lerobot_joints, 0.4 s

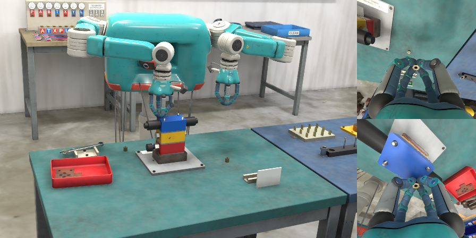R joints 90 29 -75 84 -87 89 -22, 472 -48 176, 0 -1 -100, 7 -100 1, 2, tips 0 -9 122, 9 0 122, 0 6 122, -8 0 122. L joints 75 53 -58 106 90 -100 54, 440 199 206, -1 2 -100, -97 24 2, 3, tips 0 8 122, 9 0 122, 0 -9 121, -8 0 122. Torso joints 471. Base. Camera 1977 -307 707, -92 20 -34, 19 98 5
{"right_j1.pos": 89.8, "right_j2.pos": 29.0, "right_j3.pos": -75.2, "right_j4.pos": 83.5, "right_j5.pos": -87.5, "right_j6.pos": 88.8, "right_j7.pos": -21.8, "right_grip.pos": 1, "right_thumb_x.pos": 0.0, "right_thumb_y.pos": -9.4, "right_thumb_z.pos": 122.0, "right_index_x.pos": 9.2, "right_index_y.pos": 0.0, "right_index_z.pos": 122.2, "right_middle_x.pos": 0.0, "right_middle_y.pos": 5.8, "right_middle_z.pos": 121.7, "right_ring_x.pos": -8.2, "right_ring_y.pos": 0.0, "right_ring_z.pos": 122.4, "left_j1.pos": 75.5, "left_j2.pos": 52.5, "left_j3.pos": -58.4, "left_j4.pos": 105.9, "left_j5.pos": 90.5, "left_j6.pos": -100.5, "left_j7.pos": 53.9, "left_grip.pos": 3, "left_thumb_x.pos": 0.0, "left_thumb_y.pos": 7.9, "left_thumb_z.pos": 121.6, "left_index_x.pos": 9.3, "left_index_y.pos": 0.0, "left_index_z.pos": 121.9, "left_middle_x.pos": 0.0, "left_middle_y.pos": -8.8, "left_middle_z.pos": 120.8, "left_ring_x.pos": -8.0, "left_ring_y.pos": 0.0, "left_ring_z.pos": 122.0, "t1.pos": 470.7, "forward.pos": 0.0, "left.pos": 0.0, "turn_left.pos": 0.0}

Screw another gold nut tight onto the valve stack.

{"right_j1.pos": 90.3, "right_j2.pos": 29.0, "right_j3.pos": -75.8, "right_j4.pos": 83.3, "right_j5.pos": -86.8, "right_j6.pos": 88.1, "right_j7.pos": 30.4, "right_grip.pos": 0, "right_thumb_x.pos": 0.0, "right_thumb_y.pos": 20.4, "right_thumb_z.pos": 95.6, "right_index_x.pos": -29.3, "right_index_y.pos": 0.0, "right_index_z.pos": 80.4, "right_middle_x.pos": 0.0, "right_middle_y.pos": -31.9, "right_middle_z.pos": 79.4, "right_ring_x.pos": 30.8, "right_ring_y.pos": 0.0, "right_ring_z.pos": 78.5, "left_j1.pos": 75.4, "left_j2.pos": 52.6, "left_j3.pos": -58.4, "left_j4.pos": 105.8, "left_j5.pos": 90.5, "left_j6.pos": -100.4, "left_j7.pos": 53.8, "left_grip.pos": 0, "left_thumb_x.pos": 0.0, "left_thumb_y.pos": -2.1, "left_thumb_z.pos": 115.6, "left_index_x.pos": -7.7, "left_index_y.pos": 0.0, "left_index_z.pos": 111.5, "left_middle_x.pos": 0.0, "left_middle_y.pos": 5.5, "left_middle_z.pos": 111.6, "left_ring_x.pos": 8.9, "left_ring_y.pos": 0.0, "left_ring_z.pos": 111.0, "t1.pos": 470.8, "forward.pos": 0.0, "left.pos": 0.0, "turn_left.pos": 0.0}
